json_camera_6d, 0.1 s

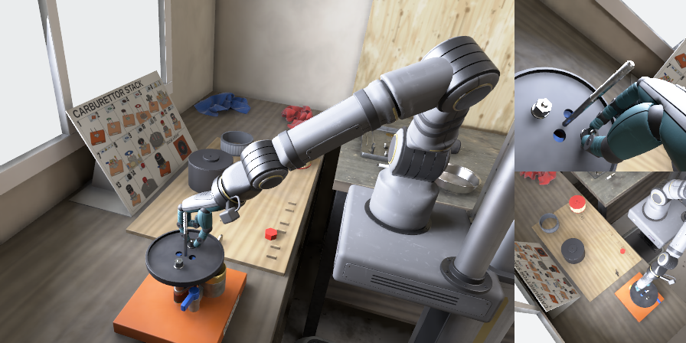R -121 127 692, -17 90 41, -89 -32 33, 2, tips 12 29 104, 13 50 105, 6 38 53. Base. Camera 1430, 9 -87 -49
{"arm": {"position": [-0.121, 0.127, 0.692], "rotation": [-0.431, 0.302, -0.850, -0.886, -0.322, 0.334], "gripper": 0.002, "thumb": [0.012, 0.029, 0.104], "index": [0.013, 0.050, 0.105], "middle": [0.006, 0.038, 0.053]}, "base": [0.000, 0.000, 0.000]}

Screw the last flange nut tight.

{"arm": {"position": [-0.120, 0.127, 0.692], "rotation": [-0.571, 0.250, -0.782, -0.799, -0.386, 0.460], "gripper": 0.000, "thumb": [0.014, 0.037, 0.101], "index": [0.014, 0.042, 0.102], "middle": [0.006, 0.038, 0.053]}, "base": [0.000, 0.000, 0.000]}
